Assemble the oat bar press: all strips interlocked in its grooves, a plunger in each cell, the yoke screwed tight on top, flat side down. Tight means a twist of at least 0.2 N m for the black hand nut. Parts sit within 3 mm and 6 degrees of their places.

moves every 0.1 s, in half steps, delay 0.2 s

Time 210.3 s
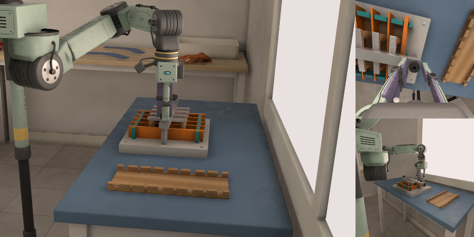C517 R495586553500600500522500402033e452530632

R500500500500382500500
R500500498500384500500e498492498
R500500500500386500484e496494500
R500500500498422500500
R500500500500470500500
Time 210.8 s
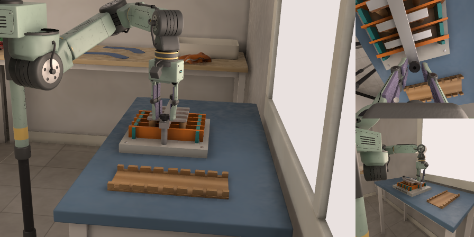C517 R495586553500600500599500486033e451528632

R500500500
hold
hold
hold
R500500500500500500490
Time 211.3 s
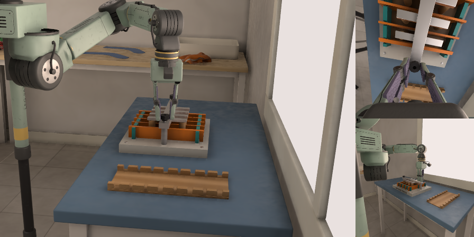C517 R495586553500600500600500510025e451527632

R500500500500504500500
R500500500500540500500
R500500500500586500500
R500500500500610500500
R500500500500616500500e518548504
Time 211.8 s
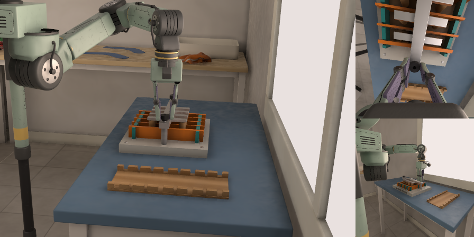C517 R495586553500600500599500489024e453532633

R500500500500618500500
R500500500500616500500e512530501
R500500500500620500500e502508502
R500500500500616500500e498496500
R500500500500618500500e498498500
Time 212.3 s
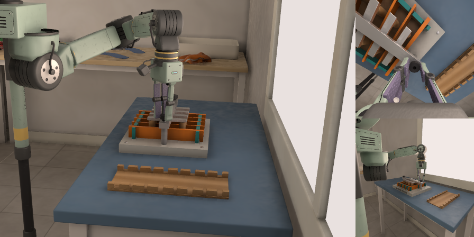C517 R495586553500600500546500411024e456541633

R500500500500618500500e504510500
R500500500500618500500e500500500
R500500500500618500500e502504500
R502500500500620500500e498494500
R502500500500620500500e502500498
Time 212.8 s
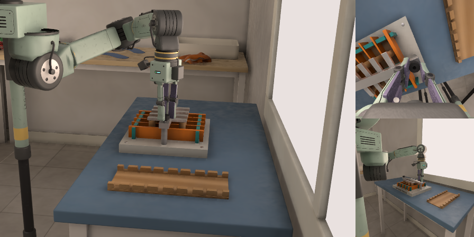C517 R495587553500600500443500418024e456541633

R502500500500616498500e496492500
R502500500500616498500e502506500
R502500500500614498500e500502500
R502500498500618500500e502504500
R502500498500620500500e498492500
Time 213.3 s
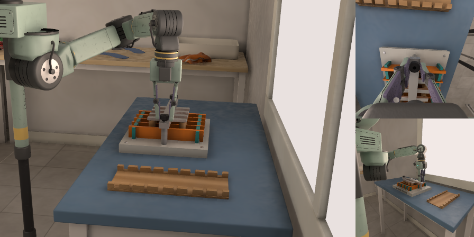C517 R495587553500600500401500514024e456541633

R502500498500618498500e500500500
R500500498500616498500e496492500
R500500498500616500500e500500500
R500500498500620500500e502504500
R500500498500620500500e502506500
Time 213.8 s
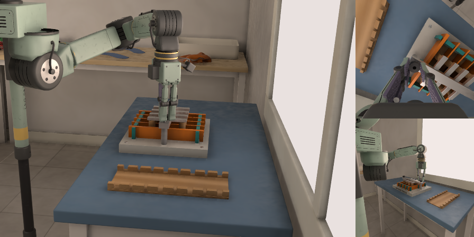C517 R495587553500600500466500594024e456541633

R500500498500616500500e506516499
R500500498500614500500
R500500498500578500500e512526497
R500500498500534500500
hold
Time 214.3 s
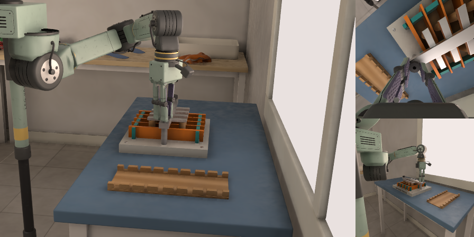C517 R495587553500600500568500573024e458546633

hold
R500500498500500500510
R500500498500500500509
hold
hold
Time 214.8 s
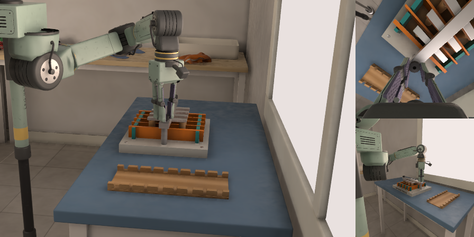C517 R495587553500600500578500562024e458547633

R500500500500496500500
R500500500500460500500
R500500500500414500500e486466503
R500500500500388500500
R498500500500382500500e482454500
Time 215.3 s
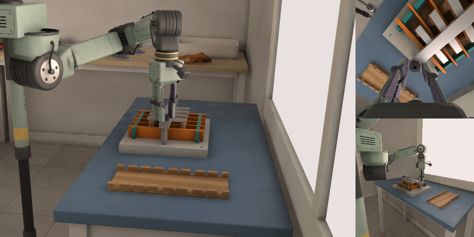C517 R495587553500600500570500571033e458546633

R500500502500382500500e480452500
R500498502500384500500e478448498
R500498500498384500500
R500500500498382500500e490482499
R500500500500382500500e496494500
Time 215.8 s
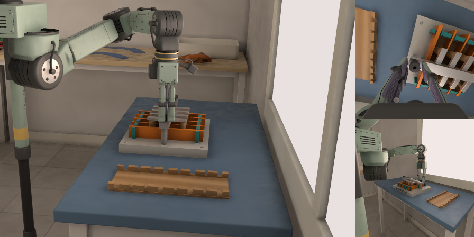C517 R495587553500600500461500592033e452531633

R500500500500384500500e502504500
R500500500500384500500
R500500500500384500500e500498500
R500500500500382500500e504508502
R500500500498382500500e502506500
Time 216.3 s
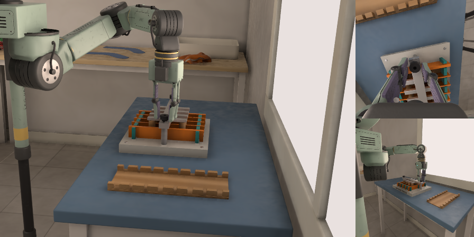C517 R495587553500600500402500519033e452530632

R500500500500382500500e498498500
R500500500500382500500e498494498
R500500500500382500500e502504500
R500500500500384500500e500498500
R500500500500384500500e502504502
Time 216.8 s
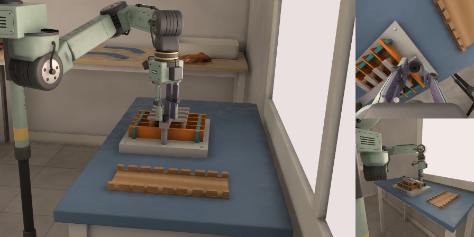C517 R495587553500600500439500421033e452530632

R500500500500382500500
R500500500500384500500e500500500
R500500500500384500500e502508502
R500500500498384500500e500506502
R500500500500382500500e498496500
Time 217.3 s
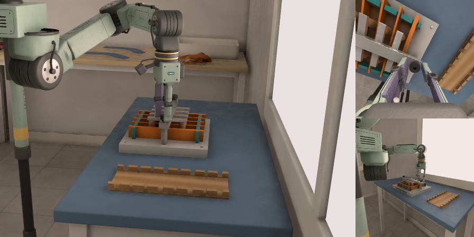C517 R495587553500600500552500414033e452530632

R500500500500384500500e498496500
R500500500500384500484
R500500500500424500500
R500500500500468500500
hold
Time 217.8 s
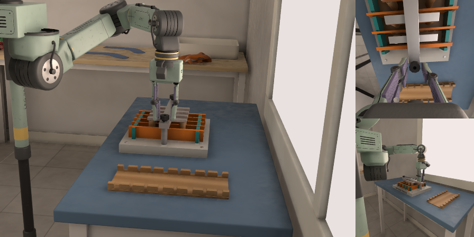C517 R495587553500600500600500495032e451528632

R500500500
hold
hold
R500500500500500500490
R500500500500504500500
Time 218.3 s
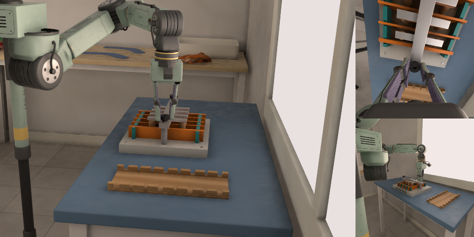C517 R495587553500600500600500510024e450526632

R500500500500540498500
R500500500500586498500
R500500500500610500500e519546506
R500500500500616500500
R500500500500616500500
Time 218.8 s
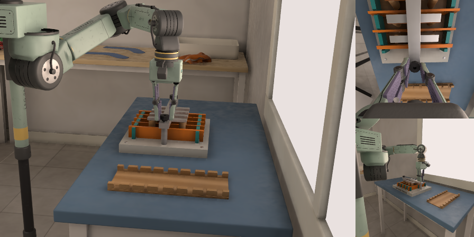C517 R495587553500600500595500467024e453533633

R500500500500620500500e518548502
R500500500500618500500e504514502
R500500500500616500500e502504500
R500500500500616500500e498496500
R500500500500616500500e500500500
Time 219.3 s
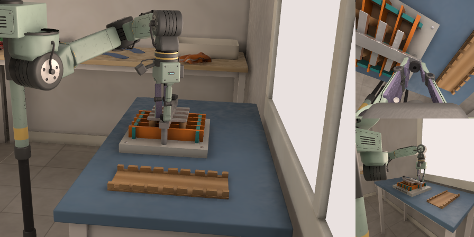C517 R495587553500600500525500403024e456541633

R500500500500618500500e500500500
R500500500500618500500e502502498
R500500500500620500500e498496500
R500500500500618500500e498496500
R500500500500616500500e500496498
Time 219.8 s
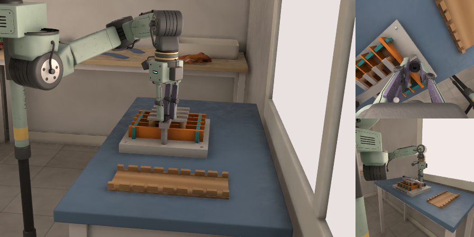C517 R495587553500600500426500433024e456541633

R500500500500618500500e500500500
R500500500500618500500e504510500
R500500500500618500500e502500498
R500500500500616500500e500500500
R500500500500618500500e498496500
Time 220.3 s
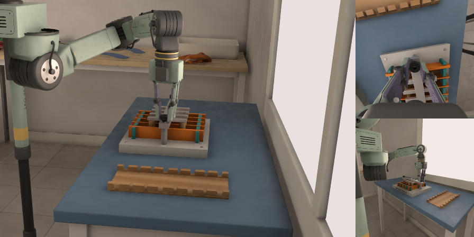C517 R495587553500600500407500536024e456542633

R500500500500618500500e500500500
R500500500500618500500e498494500
R500500500500616500500e504508500
R500500500500620498500e498498500
R500500500500618498500e502504498
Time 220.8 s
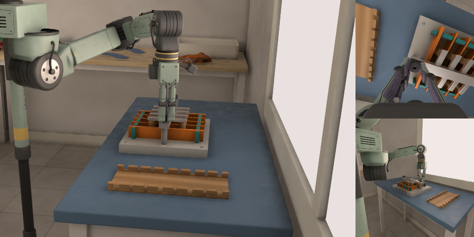C517 R495587553500600500499500600024e456542633

R500500500500614500500
R500500500500576500500e510526499
R500500500500532500500
hold
hold
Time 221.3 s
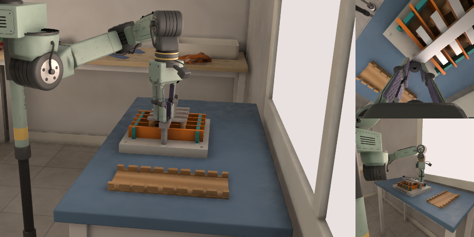C517 R495587553500600500576500565024e458545633

R500500500500500500510
R500500500500500500509
hold
hold
hold
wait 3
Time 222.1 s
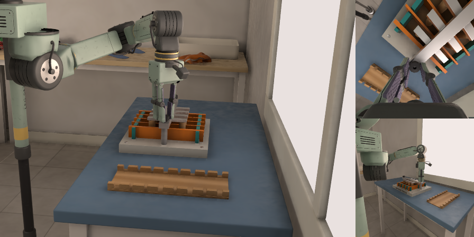C517 R495587553500600500578500563029e458545633

R500500500500482500500
R500500500500438500500e490474501
R500500500500400500500
R500500500500384500500e482454500
R500500500500382500500
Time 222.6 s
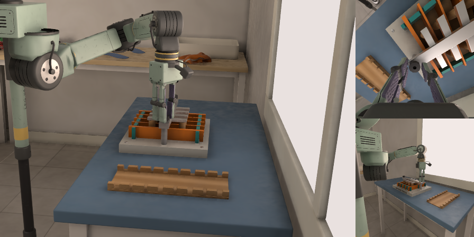C517 R495587553500600500546500589033e456541633

R500500500500384500500e480452498
R500500500500384500500
R500498500500382500500e490480501
R500498500498382500500
R500500500500384500500e498500502
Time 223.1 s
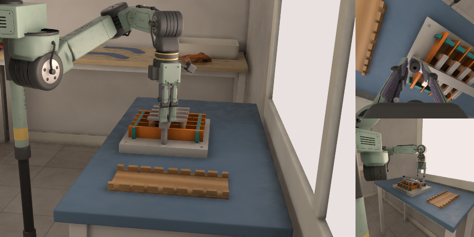C517 R495587553500600501451500587033e452531632

R500500500500382500500e500500500
R500500500500382500500e502506502
R500500500500382500500e502506502
R500500500500382500500e500500500
R500500500500384500500e500500500
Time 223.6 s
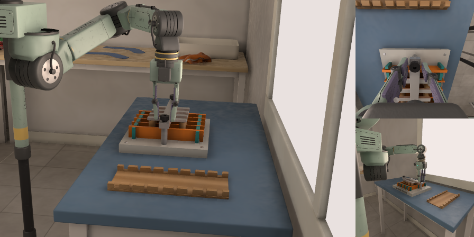C517 R495587553500600500401500485033e452530633

R500500500500384500500e498496500
R500500500500382500500e502504500
R500500500500382500500
R500500500500384500500e500500500
R500500500500382500500e500500500
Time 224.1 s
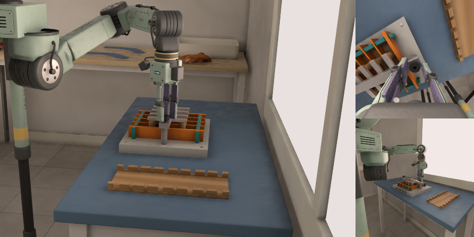C517 R495587553500600500467500405033e451529632

R500500500498382500500e502508502
R500500500500382500500e502506502
R500500500500384500500e502502500
R500500500500384500500e498496500
R500500500500380500500e498496500
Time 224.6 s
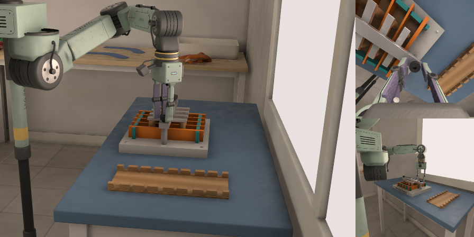C517 R495587553500600500560500420033e452530633

R500500500500382500500
R500500500500402500484
R500500500500444500500
hold
hold
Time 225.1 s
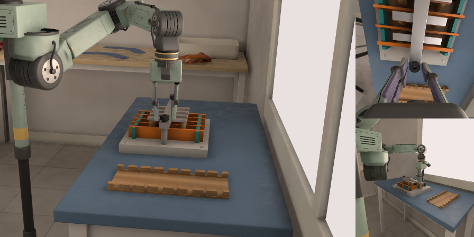C517 R495587553500600500600500507032e450526632

hold
hold
hold
R500500500500500500490
R500500500500518500500
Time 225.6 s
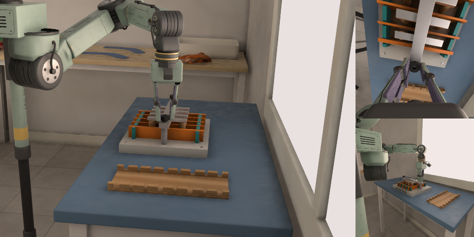C517 R495587553500600500600500509024e450525632

R500500500500562500500e511526505
R498500500500600500500
R500500500500616500500e519550508
R500500500500618500500
R500500500500618500500e516544505
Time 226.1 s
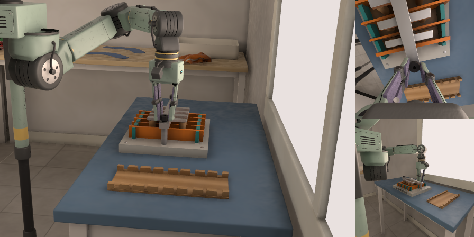C517 R495587553500600500586500449024e453533633

R500500500500618500500
R500500500500616500500e506518501
R500500502500616500500e502506500
R500500502500616500500e496492500
R502500500500618500500e500498500
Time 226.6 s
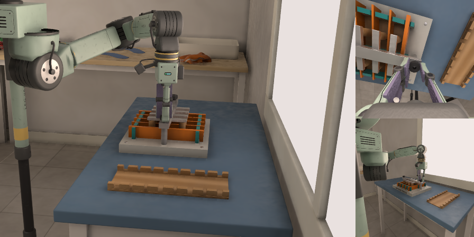C517 R495587553500600500505500400024e456541633

R502500500500618500500e502504500
R502500500500616500500e502504500
R502500500500618498500e498498500
R502500500500618498500e498496500
R502500500500616500500e502508502
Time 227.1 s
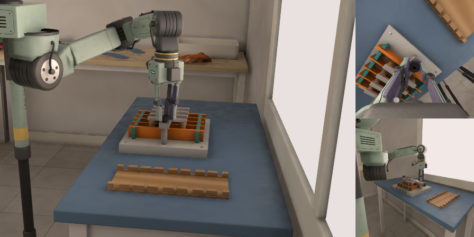C517 R495587553500600500413500451024e456542633

R502500500500616500500e500498500
R502500498500616498500e500500500
R502500498500618498500e498496500
R502500498500616500500e502508502
R500500498500616500500e498494500
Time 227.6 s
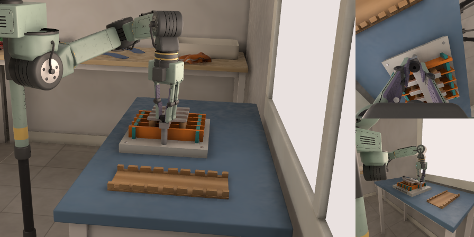C517 R495587553500600500416500555024e456542633

R500500498500616500500e500498500
R500500498500618500500e498492500
R500500498500618500500e502504500
R500500498500618500500e508520499
R500500498500620500500
